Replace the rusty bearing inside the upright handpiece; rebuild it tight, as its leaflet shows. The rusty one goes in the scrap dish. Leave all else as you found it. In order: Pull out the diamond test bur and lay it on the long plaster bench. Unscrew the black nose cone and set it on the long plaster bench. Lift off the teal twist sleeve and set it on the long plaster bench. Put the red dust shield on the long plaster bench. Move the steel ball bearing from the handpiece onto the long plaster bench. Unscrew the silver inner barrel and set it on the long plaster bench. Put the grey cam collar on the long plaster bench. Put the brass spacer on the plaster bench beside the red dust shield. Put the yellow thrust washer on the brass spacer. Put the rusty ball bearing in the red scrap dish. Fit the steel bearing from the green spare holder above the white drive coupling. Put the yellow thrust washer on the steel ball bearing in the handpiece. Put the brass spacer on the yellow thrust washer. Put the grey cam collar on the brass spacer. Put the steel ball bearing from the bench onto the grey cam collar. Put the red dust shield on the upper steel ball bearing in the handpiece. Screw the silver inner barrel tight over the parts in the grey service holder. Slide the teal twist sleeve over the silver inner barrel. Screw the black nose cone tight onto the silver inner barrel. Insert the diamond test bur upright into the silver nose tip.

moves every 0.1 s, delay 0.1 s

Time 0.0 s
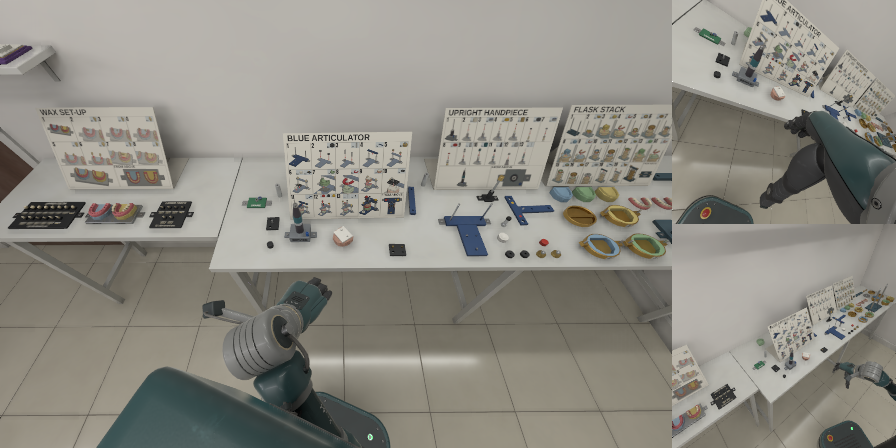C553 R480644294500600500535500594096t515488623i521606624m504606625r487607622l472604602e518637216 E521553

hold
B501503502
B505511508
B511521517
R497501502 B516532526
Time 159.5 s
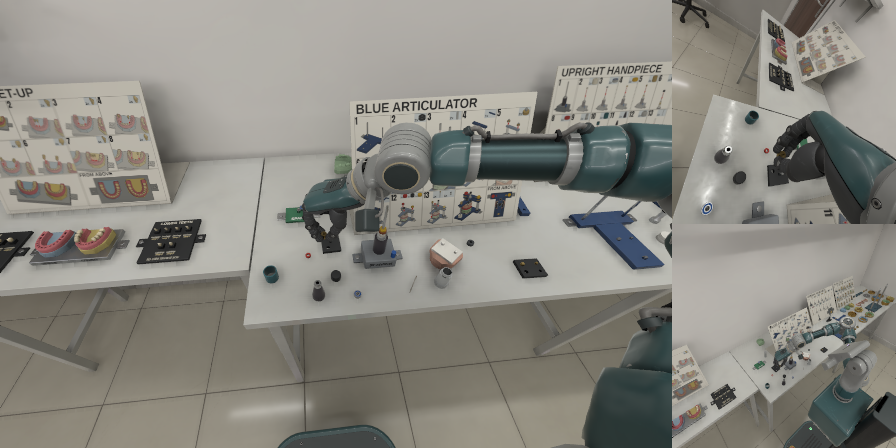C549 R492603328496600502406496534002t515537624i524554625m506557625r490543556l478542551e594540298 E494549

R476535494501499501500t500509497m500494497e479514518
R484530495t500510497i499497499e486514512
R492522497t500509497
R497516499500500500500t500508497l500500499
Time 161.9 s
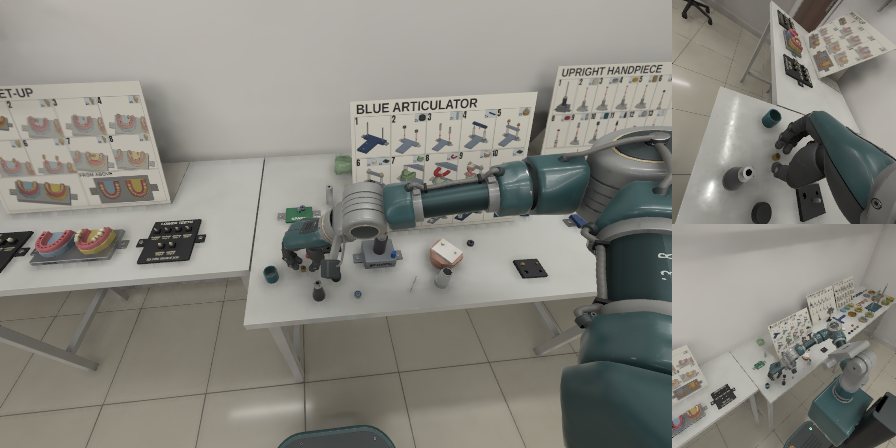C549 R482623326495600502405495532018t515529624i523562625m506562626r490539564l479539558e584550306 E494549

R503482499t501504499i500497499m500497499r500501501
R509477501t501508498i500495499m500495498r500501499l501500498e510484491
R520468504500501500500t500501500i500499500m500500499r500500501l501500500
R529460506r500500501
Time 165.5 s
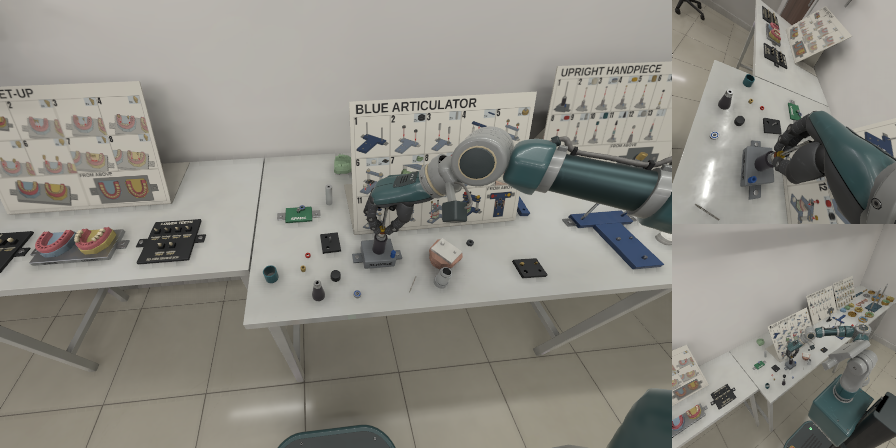C549 R523604335496600502407495537005t516537624i523557625m506558626r490540561l479540555e612547278 E494549

R499488499t500508498i500497499m500494498r500501497l500500498
R499484499t499507498i500498499m500495498
R499481499l500501498
R499479499r500501499
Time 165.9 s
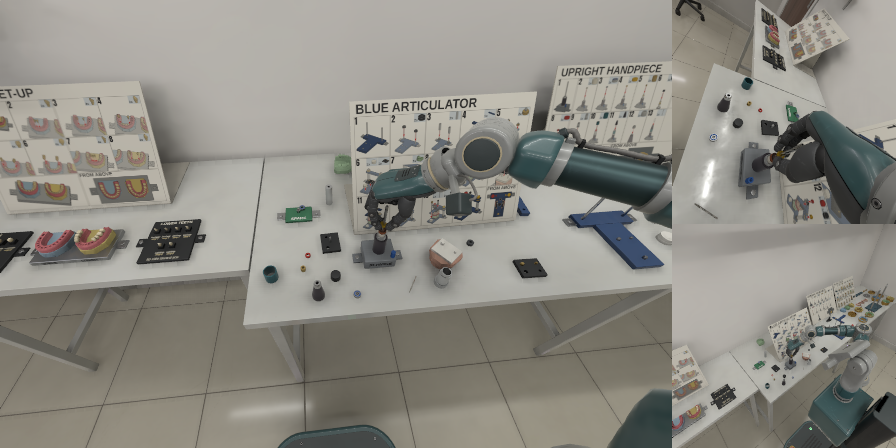C549 R523600335496600502407495537005t516537624i524556625m506557626r490541558l479541553e612546277 E494549

R499479499
R499479498
R499479499r499501499e500492498
R499480499
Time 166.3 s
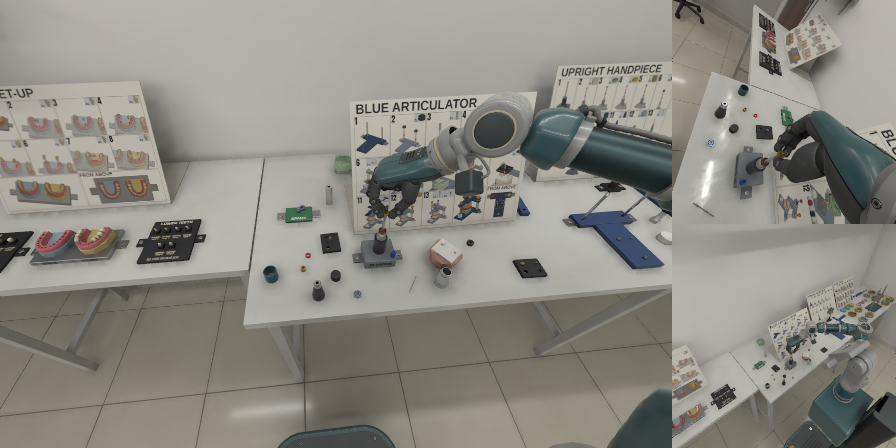C549 R523591335495600502407495537005t516537624i524556625m506557626r490541557l478542552e612544277 E494549

R498482499
R497487498
R493492498
R485498496
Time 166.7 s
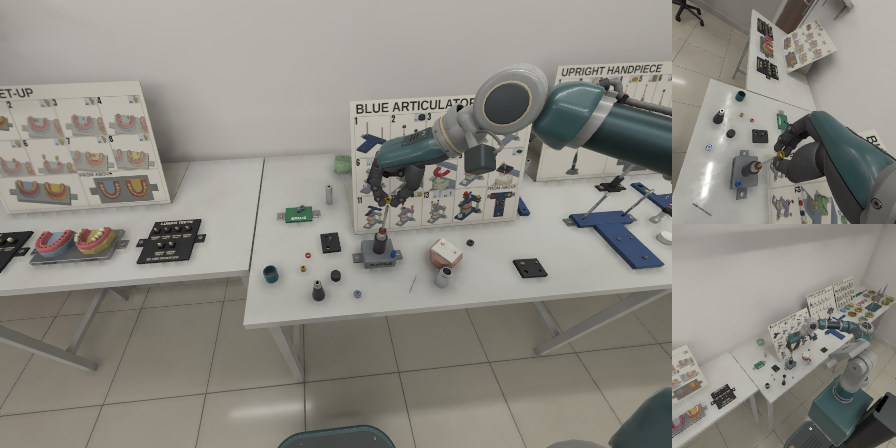C549 R523584335495600502407495537005t516537624i524556625m506557626r490542557l478542552e612541277 E494549

R475506494
R467513492500499500500
R464517491500498500500e485494520
R464520491e483495521
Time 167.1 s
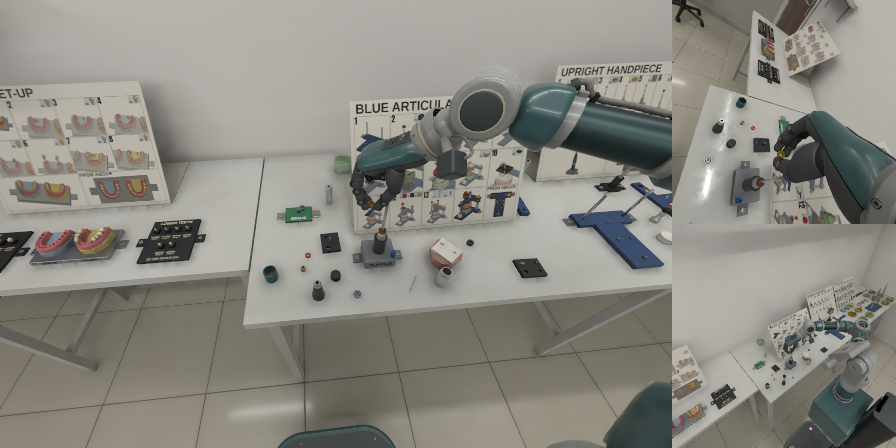C549 R513586333496600501407495536005t516537624i524557625m506557626r490542557l478542552e608540282 E494549

R465522491501499500500e482497521
R465523491t499508497i499497499r500501499l500500499e479499523
R464524491500499501500t499509497e477500524
R464528491500498501500t499510497i499496499m500494498e473502525
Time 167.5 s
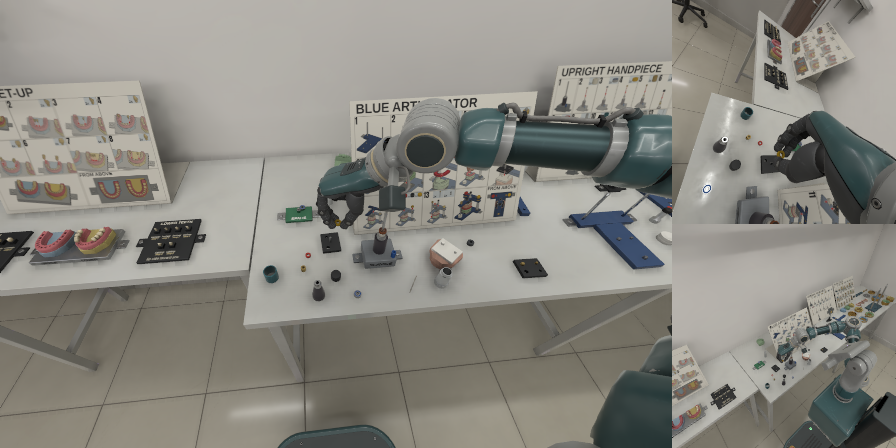C549 R498595330496600502406496535005t516537624i524557625m506557626r490542556l478542552e599538292 E494549

R466534492
R471534493501499500500t500510497m500493497
R480530494
R489524496
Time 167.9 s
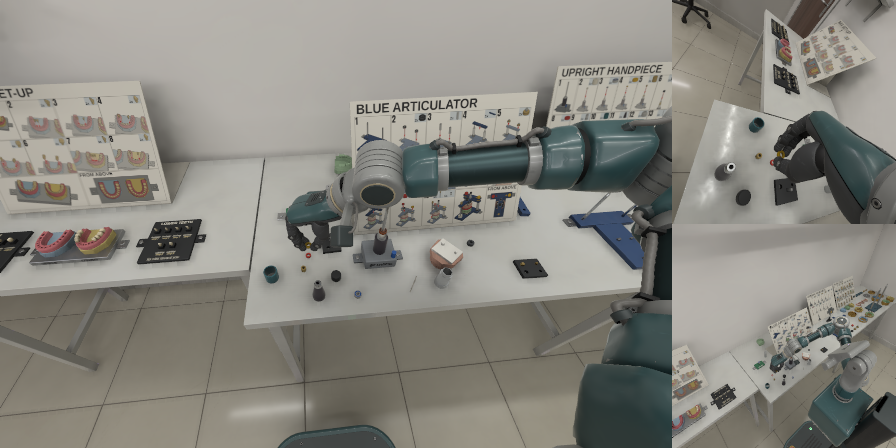C549 R483610326496600502405495532004t515537624i524556625m507557626r490543556l478542551e586541304 E494549

R495519498
R498514499
R499510500
R500507499
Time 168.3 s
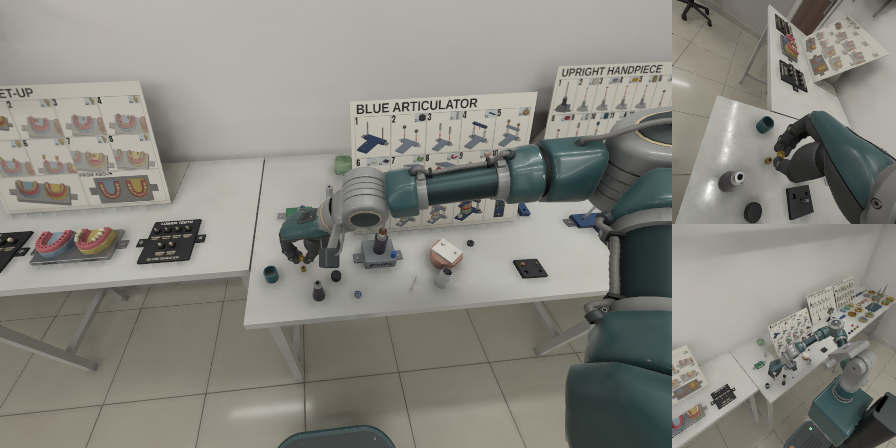C549 R481618326496600502405495532004t515537624i524556625m507557626r490543556l478542551e584545306 E494549

hold
hold
hold
R499504500
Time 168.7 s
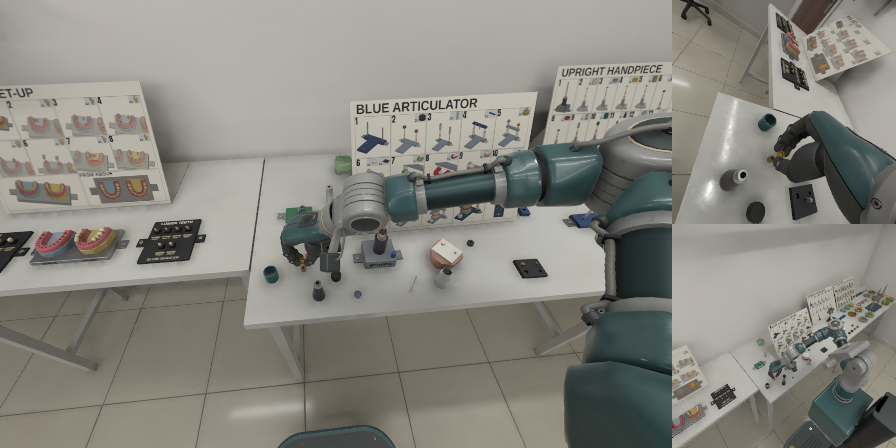C549 R482619326495600502405495532004t515537624i524556625m507557626r490543556l478542551e584546306 E494549

R499509500
R499512499
R499511498e497503502
R499509499e499503501
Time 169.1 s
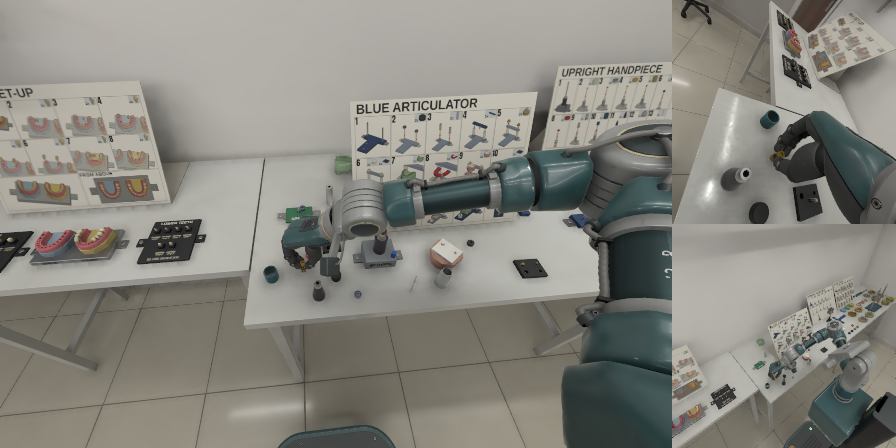C549 R482623326496600502406495532004t515537624i524556625m507557626r490543556l478542551e584548307 E494549

R499506499e498503501
R499504499e501504500
R499502499t500508498i499497499m499494498e501502500
Rt500503499i500499499m500498499
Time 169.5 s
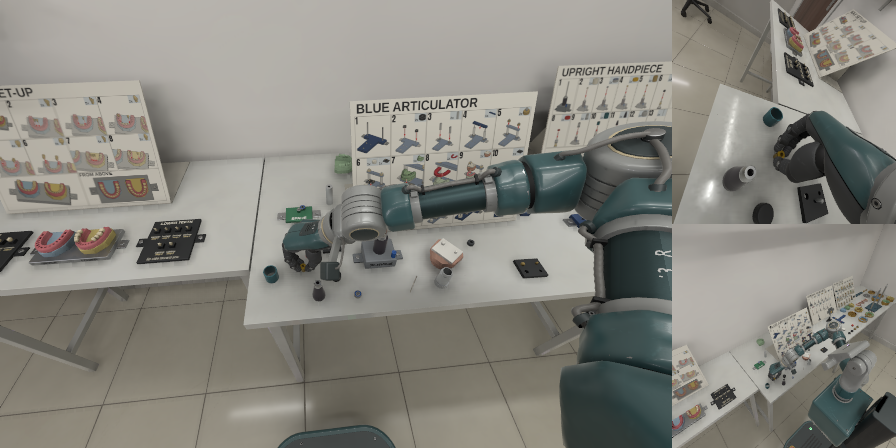C549 R482626326495600502405495532004t515537624i524556625m507557626r490543556l478542551e583549307 E494549

R499501499t500499500i500501500m500501500
Rt500499500i500502500m500502500
Rt500498500i500502500m500502500
Rt500498500i500503500m500503500
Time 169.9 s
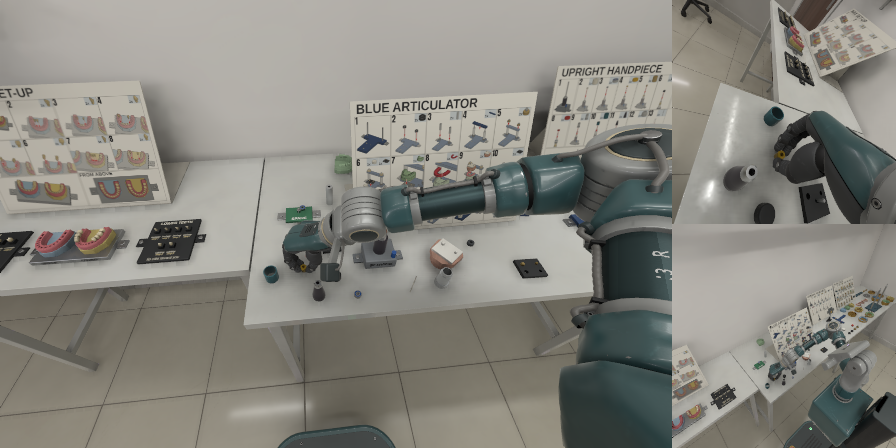C549 R481626326495600502406495532008t515535625i524558625m507559626r490543556l478542551e583550307 E494549

Rt500496500i500504500m500504500
Rt500497500m500504500r500499501l500499501
Rr500499502
Rm500500499r500498506l501498505
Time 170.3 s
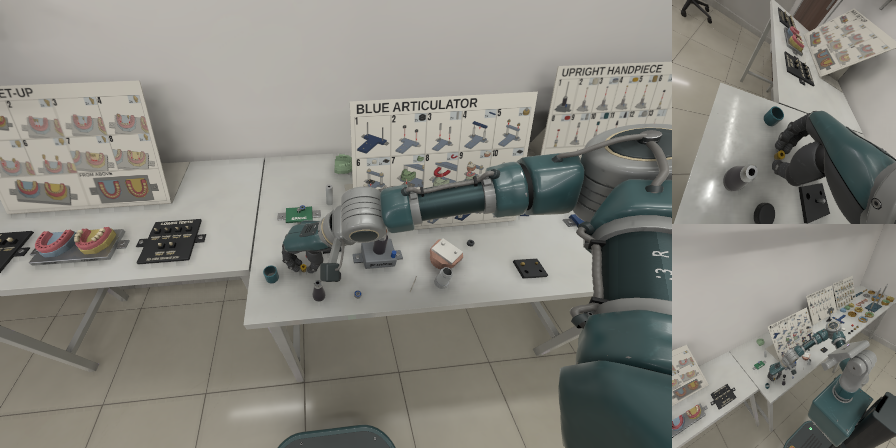C549 R481626326496600502405495532015t515532624i524562625m507563626r490542556l478541551e583550307 E494549

Rr500499505l501499503
Rl501499506
Rr500498503
Rr500499503l501499504
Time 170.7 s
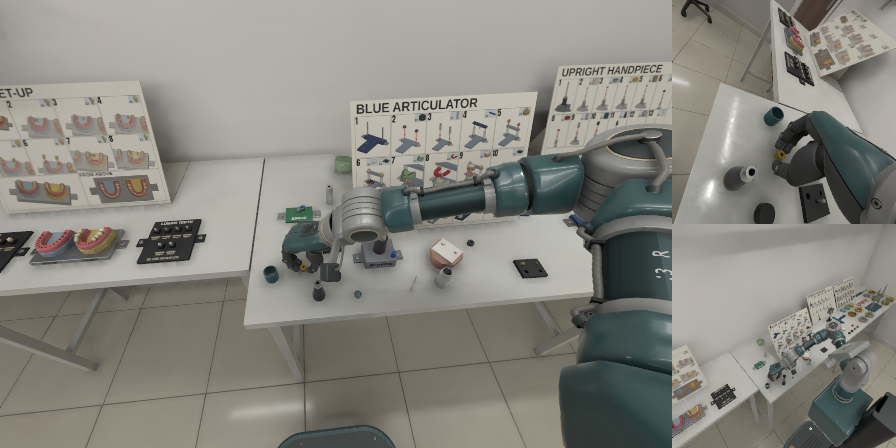C549 R481626326496600502405495532016t515531624i524562625m507563625r490541562l478540556e583550307 E494549

Rr500499503l500500502
R499499499
R499497499r500500502
R499494499r500501501
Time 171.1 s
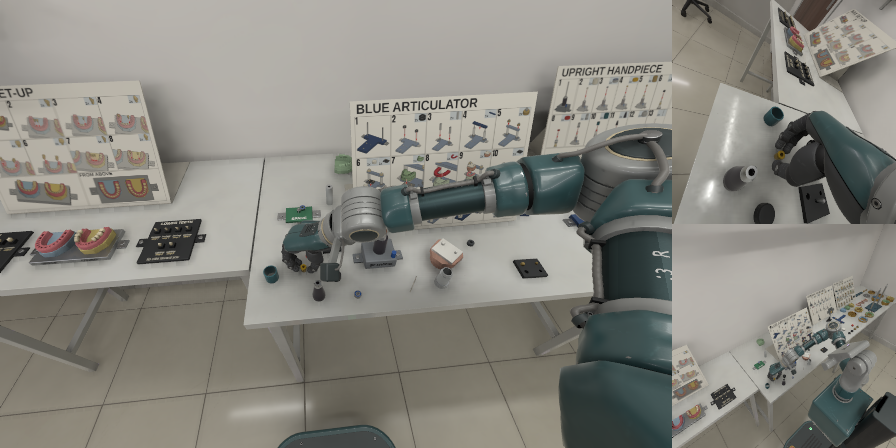C549 R481626326496600502406495532016t515531624i524562625m507563625r490539565l478539559e583550307 E494549

R500491499r500501501
R500488498
R499487498
R499486499
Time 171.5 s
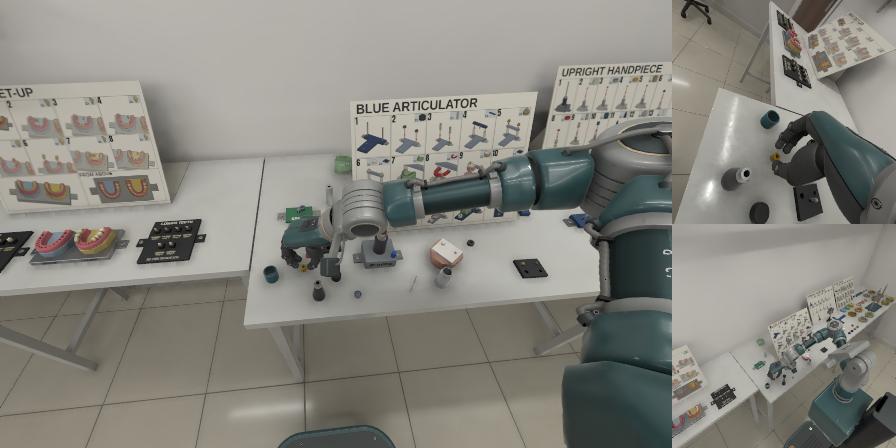C549 R482622326495600502406495532016t515531624i524562625m507563625r490540566l478539559e584548307 E494549

R503483500
R509478501
R520468504
R529460505500501500500e528481475
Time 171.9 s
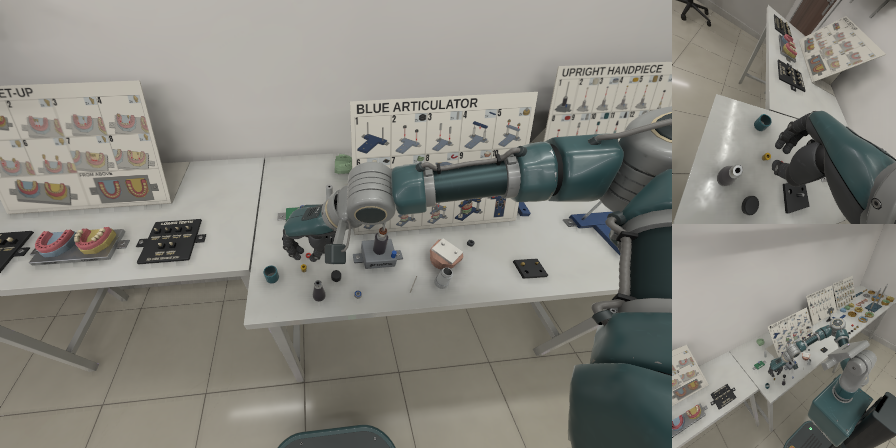C549 R485614326496600502405495532016t515531624i524562625m507563625r490540566l478539559e586544304 E494549

R533460506
R533465506500501500500
R534468507499502499500
R534469507
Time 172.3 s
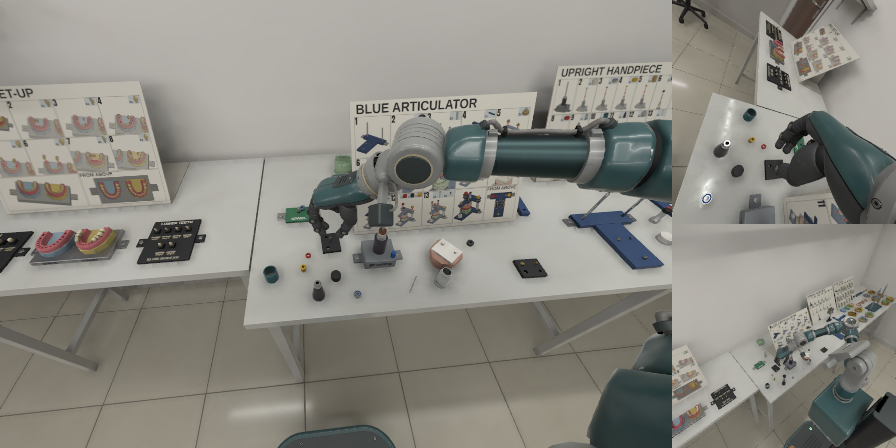C549 R499597330495600502406494534016t515531624i524562625m507563625r490540566l478539559e598538293 E494549

R534470507500501500500
R534473506500501500500
R533476507e516501478
R531481506500501499500
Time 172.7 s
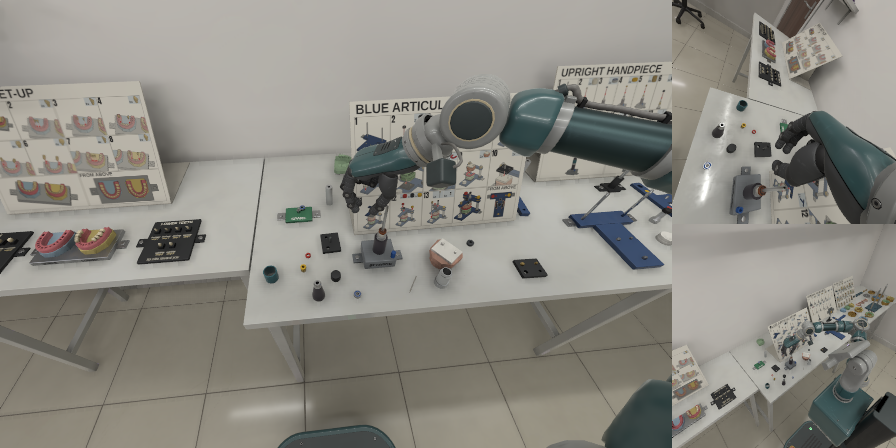C549 R514585333495600502407494536016t515531624i524562625m507563625r490540566l478539559e607539283 E494549

R523491504500501499500
R513501502
R505513501
R501522500
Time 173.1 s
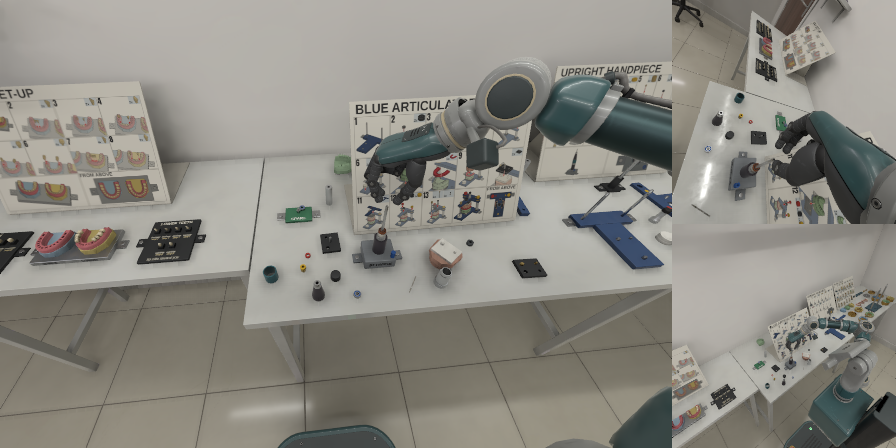C549 R523584335495600502407495537016t515531624i524562625m507563625r490540566l478539559e612541277 E494549

R499531499
R499536499
R499533499e500506501
R499526499e500504501
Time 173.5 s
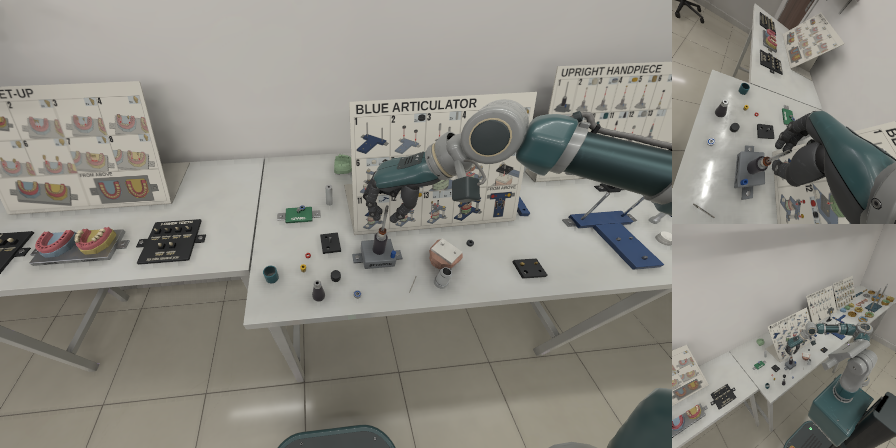C549 R523597335495600502407495537016t515531624i524562625m507563625r490540566l478539559e612545277 E494549

R499518499
R499514499
R499509499
R499506499t500503500i500499500m500497500
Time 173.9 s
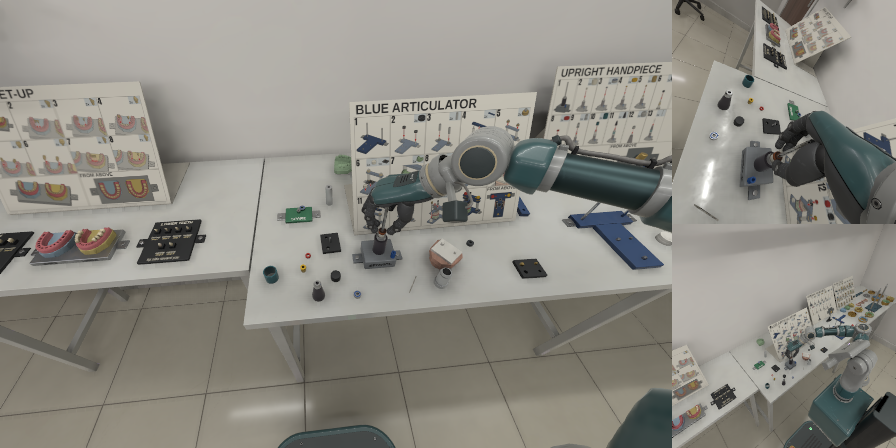C549 R523605335495600502407495537016t515531624i524562625m507563625r490540566l478539559e612547278 E494549

R499503499t500505500i500496500m500495500
R499502499t500505500
Rt500501500i500496500m500495500
Rt500502499i500500501m500499499
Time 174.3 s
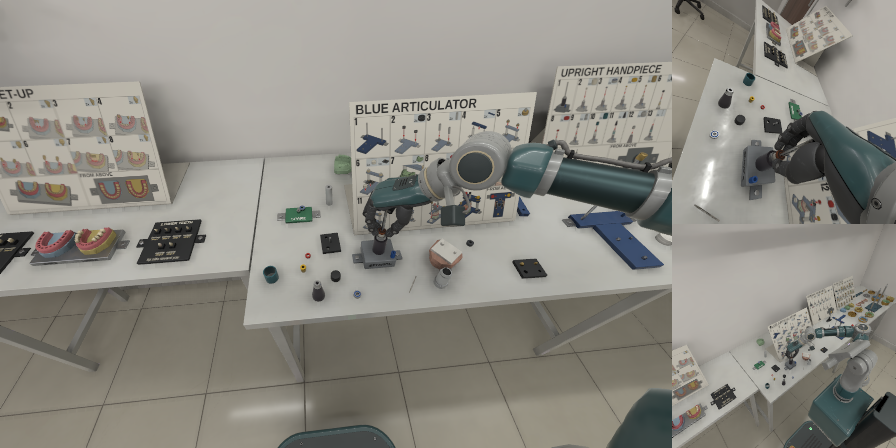C549 R523606335495600502407495537010t515533625i524559625m507558626r490540566l478539559e612547278 E494549

Rt500506498i500499500m499498499r500500499
Rt501512497i499497499m499496498r500500497l501500498
Rt501513496i499495498m499495498
Rm500495498r500500497l501501497
Rt501512496m500494497r500500497
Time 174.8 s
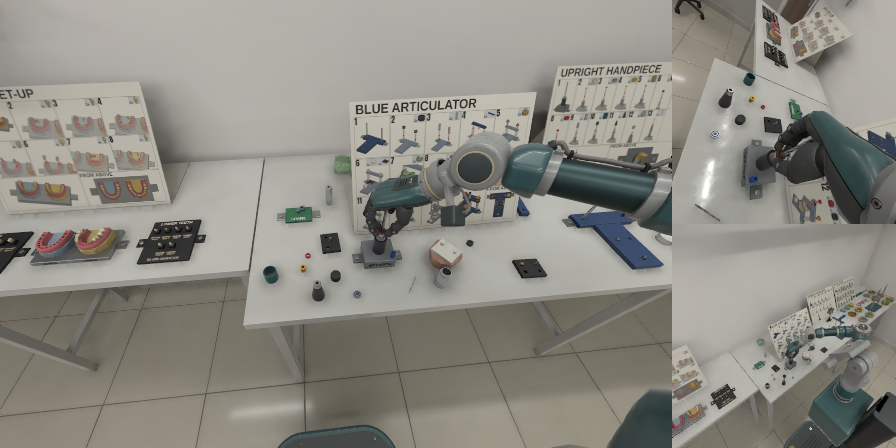C549 R523606335495600502407495537007t515535624i524558625m506558625r490540563l479540557e612547278 E494549

R499499499l501500498
R499496499r500500497l500500498
R499493499t500512496m500494498l500500498
R499489499
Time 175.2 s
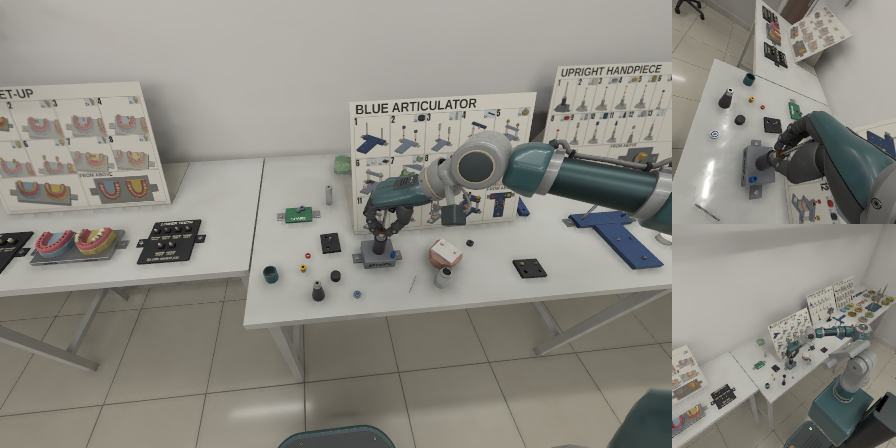C549 R523605335495600502407495537007t516535624i524558625m506558625r490540560l479540555e612547278 E494549

R499486499r500501497l500501498
R499482499
R499479499
R499477499r500501498l500501498
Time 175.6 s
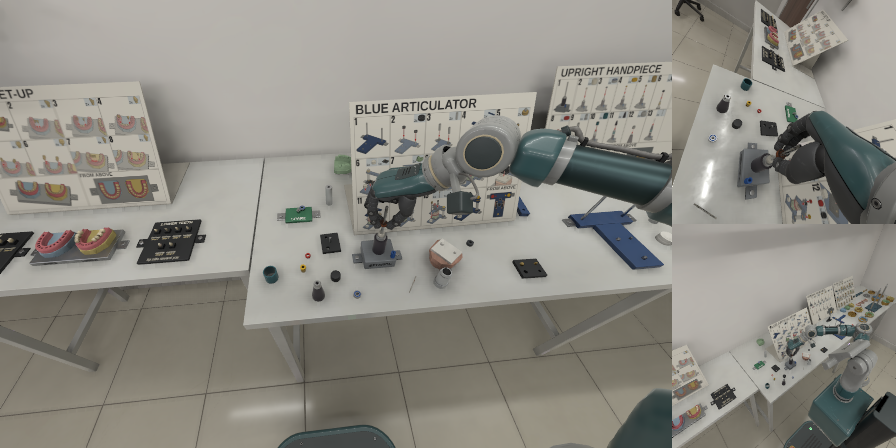C549 R523599335495600502407495537007t515536624i524558625m506558626r490541558l478541553e612546277 E494549

R499477499
R498477499
R498478499t499511497r499502499e499491499
R499479499
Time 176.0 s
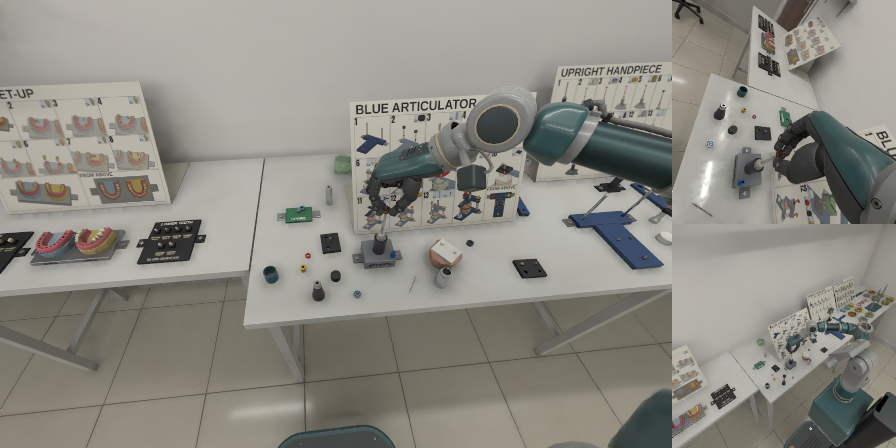C549 R523589335495600502407495537007t515536624i524558625m506558626r490542556l478542551e612544277 E494549

R499482499
R499482499
R499479499
R499472499
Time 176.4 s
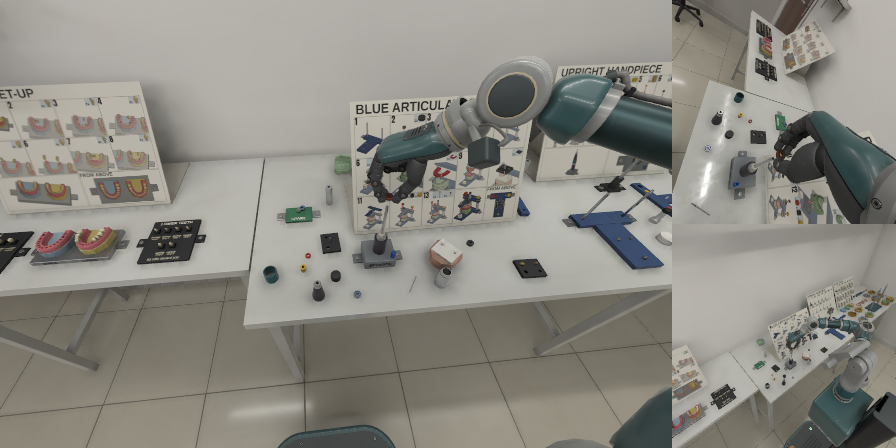C549 R523580335495600502407495537007t515536624i524558625m506558626r490543555l478542551e611540277 E494549

R499464499
R502465503500503500500
R507471510500506500500e497488499
R517477523500510500500
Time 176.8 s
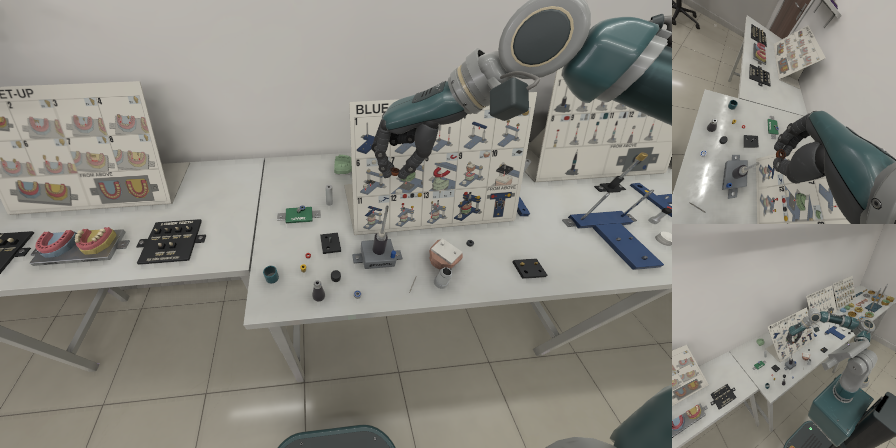C549 R524567337495600502408495539007t515536624i524558625m506558626r490543555l478542551e611537277 E494549

R526480534500515500500
R531486540500518500500
R532490542500519499500
R532492542500520499500
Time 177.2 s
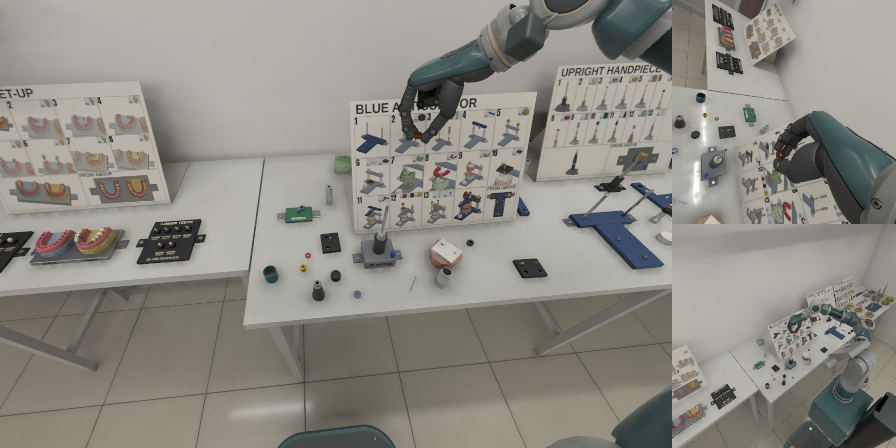C549 R537559354496600503421495562007t515536624i524558625m506558626r490543555l478542551e609533278 E494549

R531491541501520499500e493493507
R531490541501519499500e491491508
R531488542501519500500e488490512
R532488542501519500500
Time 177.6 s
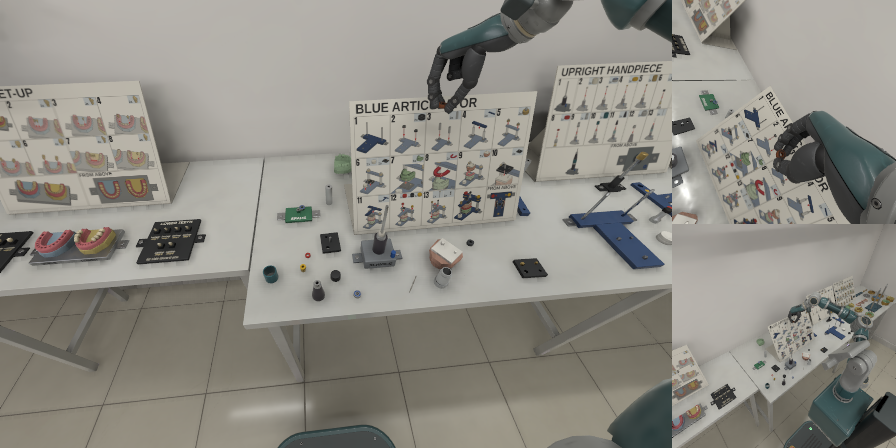C549 R549555370497600503439495579007t515536624i524558625m506558626r490543555l478542551e606530281 E494549

R532489542501520499500
R531491541500520499500
R531491541500519499500
R531492541501519499500
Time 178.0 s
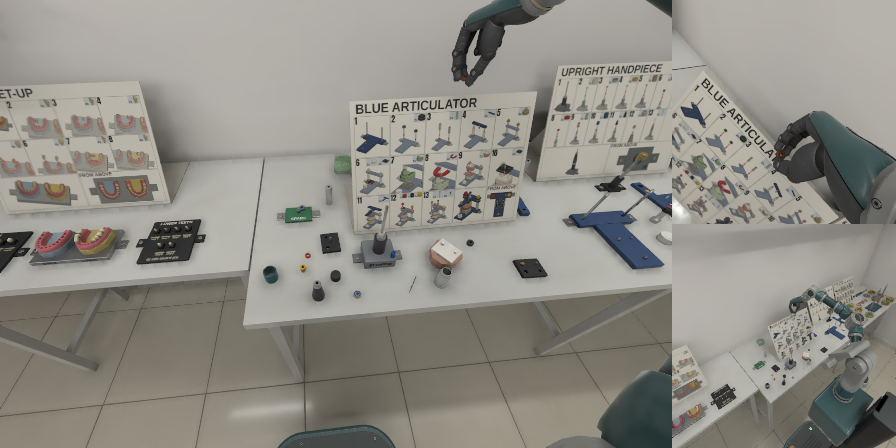C549 R565550391498600504468496595007t515536624i524558625m506558626r490543555l478542551e596526290 E494549

R529493540501518499500e467494526
R522494530501514499500e470495521
R513496518501509499500t501511496m500493496
R506498507
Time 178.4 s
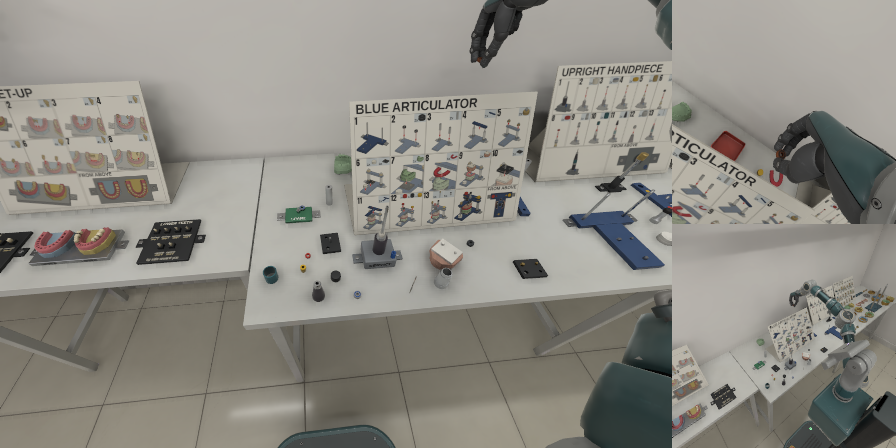C549 R575548403499600504487496599007t515536624i524558625m506558626r490543555l478542551e586524297 E494549

R501499501501502499500
hold
hold
hold
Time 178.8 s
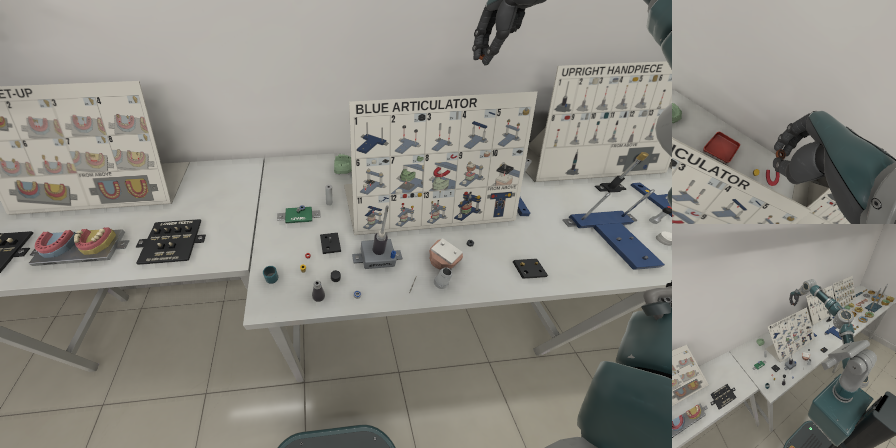C549 R576548405500600505490495599007t515535624i524558625m507558625r490543555l478542551e584524299 E494549

R498497499
R498493498e499496502
R498488498e500490501
R499483498e499485501
R499480498e498482502
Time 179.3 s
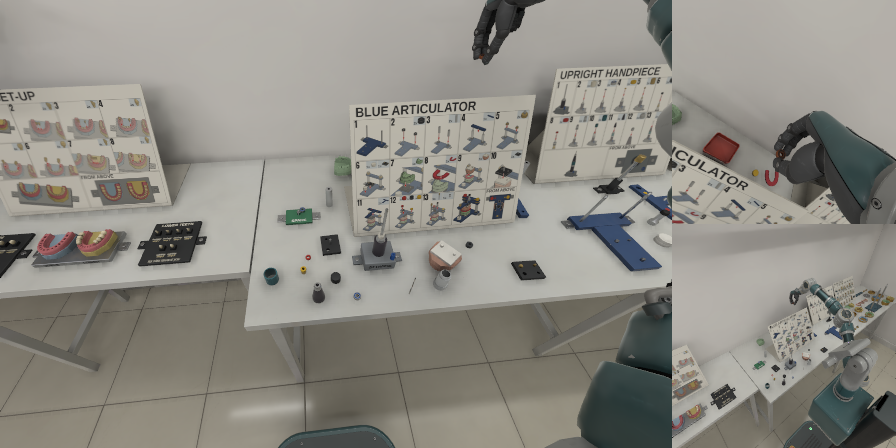C549 R576548405500600505490495599007t515535624i524558625m507558625r490543555l478542551e584523299 E494549

R499475498e497479503
R499471498e495477503
R498474498e496479503
R498478498e498481502
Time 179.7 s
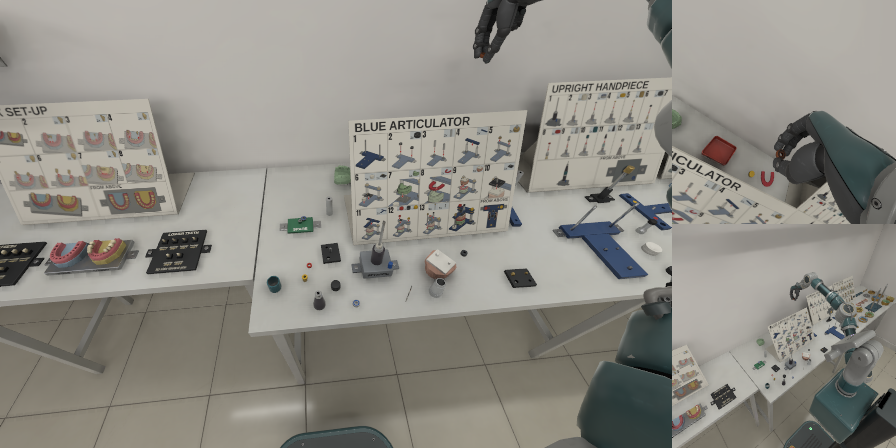C549 R576547405500600505490495599007t515535624i524558625m507558625r490543555l478542551e583523299 E494549

R499480499e498481502
R499477499e497480502
R498477498e498480502
R498478498e499480502
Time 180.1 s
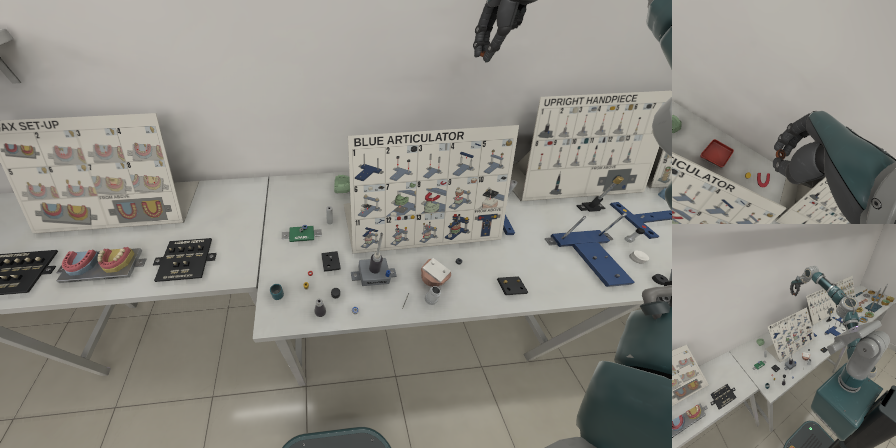C549 R576546405500600505490495599007t515535624i524558625m507558625r490543555l478542551e583522299 E494549

R499478498e499480502
R499477498e498479502
R499477498e498479502
R499475498e497479502
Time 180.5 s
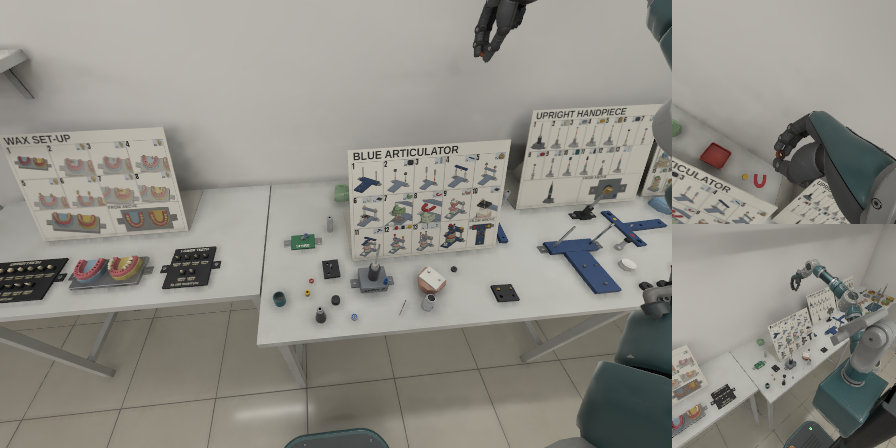C549 R576547405500600505490495599007t515535624i524558625m507558625r490543555l478542551e583524299 E494549

R499476498e498479502
R498478498e498479502
R498477498e498480502
R499476498e498480502
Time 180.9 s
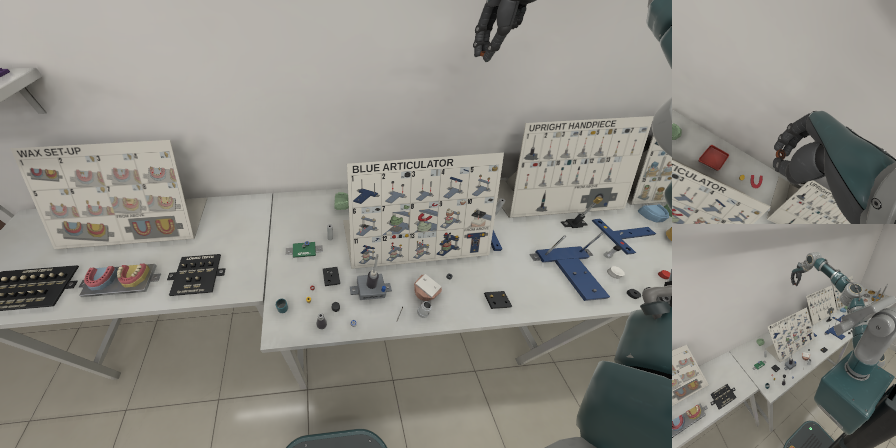C549 R576547405500600505490495599007t515535624i524558625m507558625r490543555l478542551e583523299 E494549

R499477497e498479502
R499479497e498480502
R498479498e498482502
R498479498e499481502
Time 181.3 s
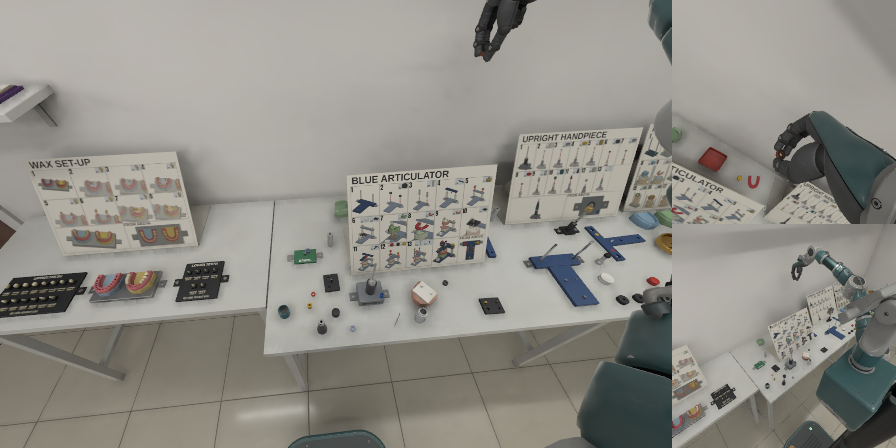C549 R576547404500600505489495599007t515535624i524558625m507558625r490543555l478542551e583522299 E494549

R499482498e500481501
R499486498e501484501
R499490498e499491503
Re498498502
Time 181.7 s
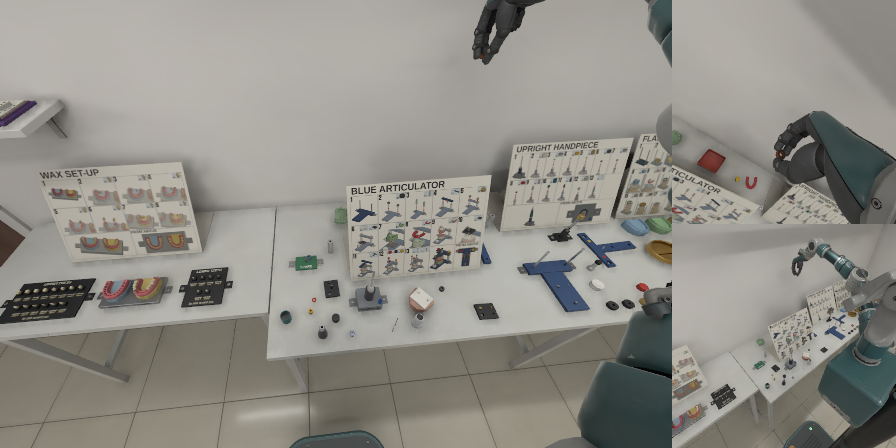C549 R576548405500600505489495599007t515535624i524558625m507558625r490543555l478542551e584524299 E494549

hold
hold
hold
R498498497
hold
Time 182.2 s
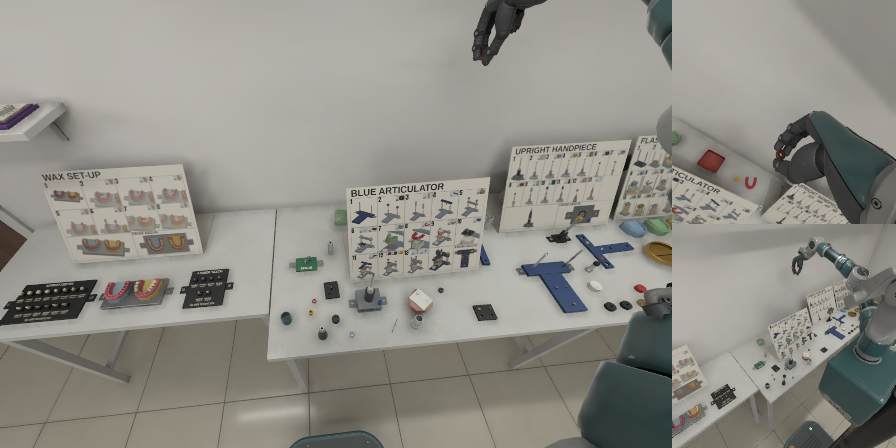C549 R576548405500600505490495599007t515535624i524558625m507558625r490543555l478542551e584524299 E494549

R497499497 B500499500
R496499497 B500497500
R495499497 B501496500
R495499497 B501495500
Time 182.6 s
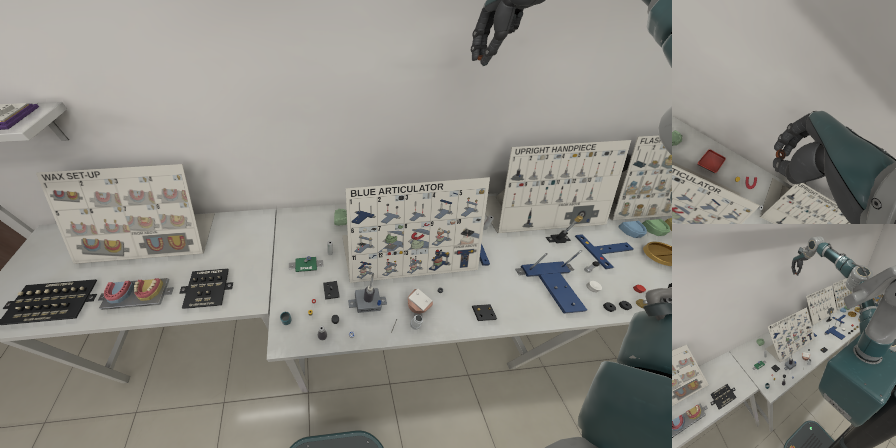C549 R575548404500600505489495599007t515535624i524558625m507558625r490543555l478542551e584524299 E494549

R493499497 B501494500
R492499496 B501493500
R492498495 B501493500
R491499495 B501492500
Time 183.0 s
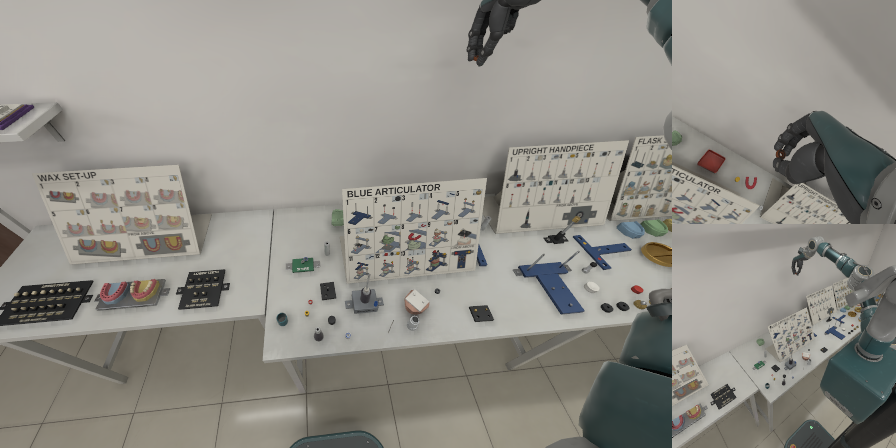C549 R572548403500600505490495599007t515535624i524558625m507558625r490543555l478542551e585523298 E494549

R488499495 B502491500
R488499496 B502489500
R488499496 B502489500
R487500495 B502488500
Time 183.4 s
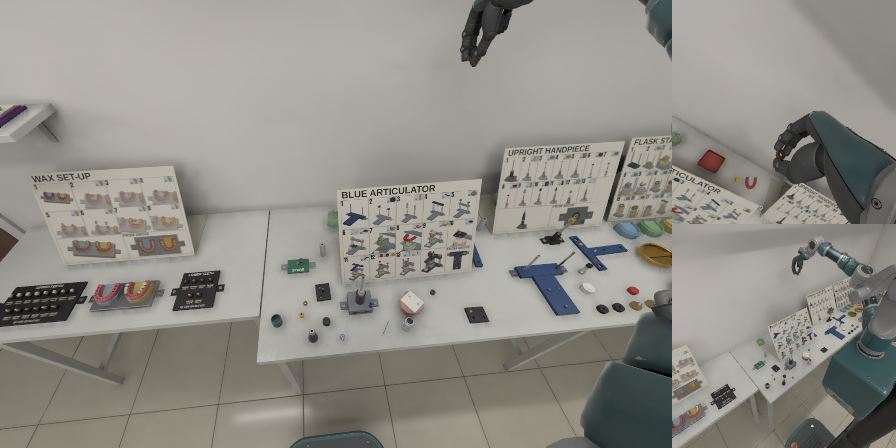C549 R567548402500600505489495599007t515535624i524558625m507558625r490543555l478542551e585523297 E494549

R486499494 B502487500
R485499494 B502486500
R485499494 B502486500
R484499494e498496499 B503486500
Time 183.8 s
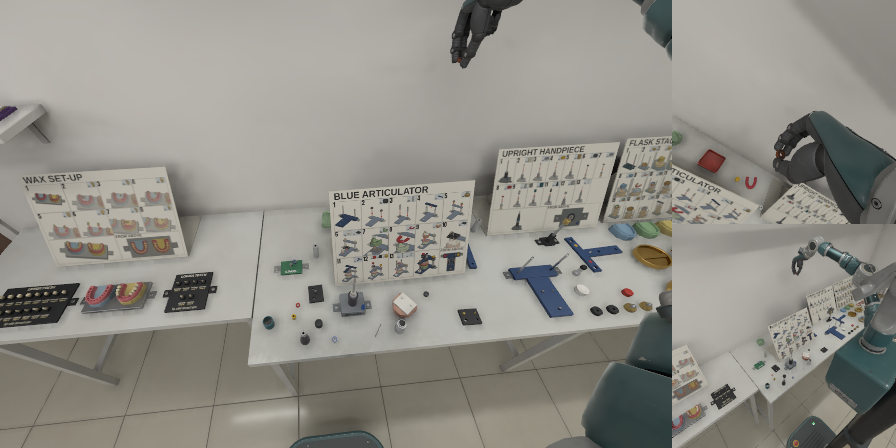C549 R563548401500600505490495599007t515535624i524558625m507558625r490543555l478542551e585522296 E494549

R483499494 B503485500
R483498495 B503484500
R483499494 B502484500
R483499493 B502484500
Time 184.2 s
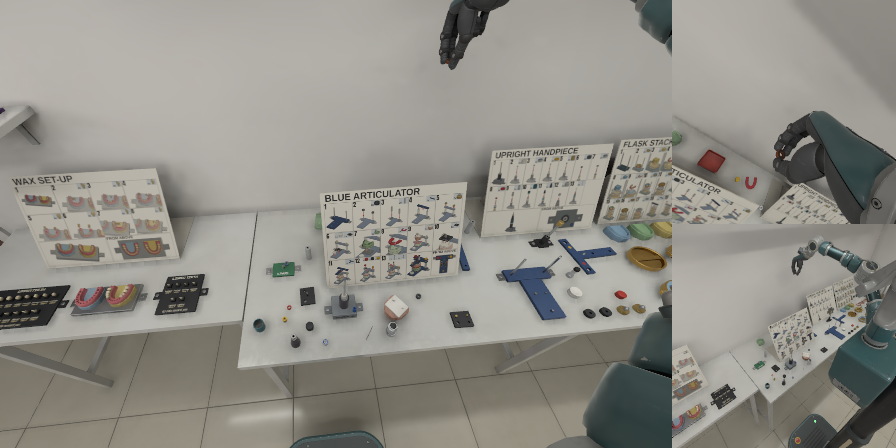C549 R556548399500600505490495599007t515535624i524558625m507558625r490543555l478542551e584521296 E494549

R483499493 B503483500
R482499494 B503483500
R482500495 B503483500
R482499494 B503483500
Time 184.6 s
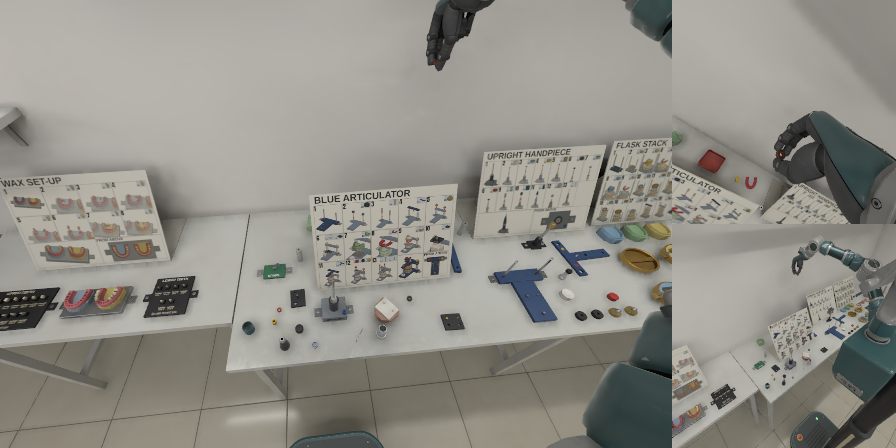C549 R549548397500600505490495599007t515535624i524558625m507558625r490543555l478542551e584520296 E494549

R481498493e495495500 B503483500
R482499493 B503483500
R482499493 B503483500
R483499494 B503483500
